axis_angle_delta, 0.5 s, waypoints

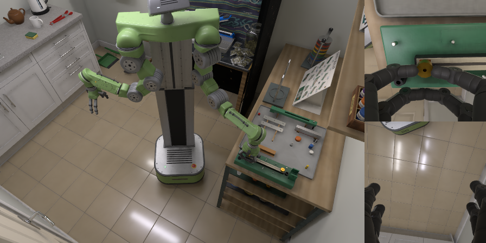R 22 -514 143, 0 0 -100, 95 -31 0, 126, tips 18 -74 147, 18 74 147, -18 74 147, -18 -74 147. L 435 431 73, 0 -1 -100, 56 83 0, 14, tips 17 14 130, 18 -17 130, -18 -5 130, -18 5 130. Base. Camera 1136 77 1341, -62 -2 -79, 2 100 -4

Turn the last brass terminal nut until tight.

right position: 0.0 0.0 0.0; rotation: 0.57 -0.56 0.60 0.3; ring: 0.0 0.0 0.0
left position: -0.3 -0.2 -0.1; rotation: 0.02 -0.01 -1.00 11.6; gripper: 0.0; thumb: 0.1 -2.7 -2.4; index: 0.0 3.6 -3.5; middle: 0.0 3.5 -3.9; ring: 0.0 -3.5 -3.9
base: 0.0 0.0 0.0
